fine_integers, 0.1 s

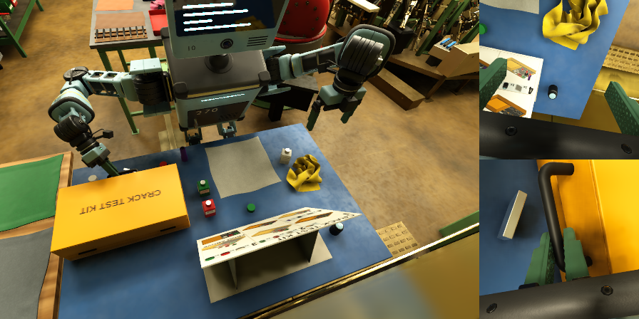R 293 -432 74, 53 41 -74, 81 0 59, 12. L 471 240 339, 0 0 -100, 0 100 0, 110. Base. Camera 864 -199 812, -56 24 -80, 32 95 6
29255,-43217,7400,18344,21184,10699,1187,47073,24013,33851,8,-31406,0,11000,0,0,0

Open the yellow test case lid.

29188,-43128,7654,18420,21173,10714,927,47043,24018,33868,8,-31409,2,11000,-3,-2,0
